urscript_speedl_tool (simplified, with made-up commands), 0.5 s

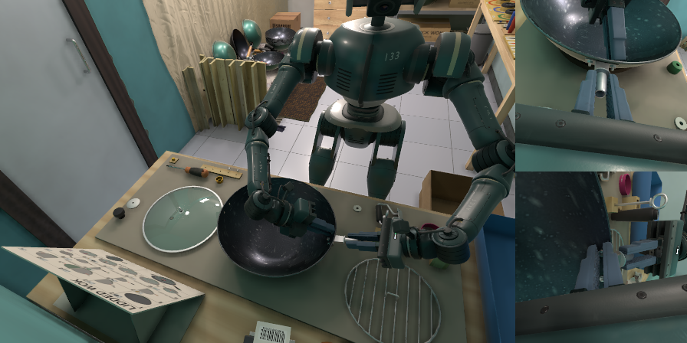R 127 653 427, 86 50 -8, 50 -87 -1, 7. L 180 643 384, -83 43 36, 40 0 92, 14. Base. Camera 748, -7 69 72, 100 10 0

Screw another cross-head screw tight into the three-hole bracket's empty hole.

right: speedl(in_tool([-0.001, 0.001, 0.000, -0.22, -0.01, 0.73]), a=5)
right: rq_move(242)
left: speedl(in_tool([0.000, 0.000, 0.000, 0.00, 0.00, 0.00]), a=5)
left: rq_move(255)
set_base([0.000, 0.000, 0.000])
